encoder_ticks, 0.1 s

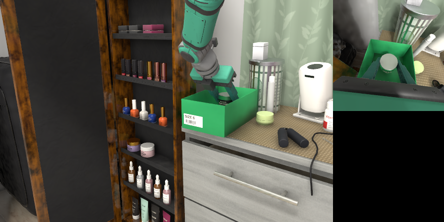R joints 64 69 -124 93 11 -34 -102, 718 -139 659, 70 4 -71, 5 -100 0, 57. Camera -110 -629 923, 70 65 -30, 67 -74 -4
2774,2832,633,3102,2168,1661,891,57

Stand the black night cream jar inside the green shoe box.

2760,2803,631,3049,2147,1689,892,47
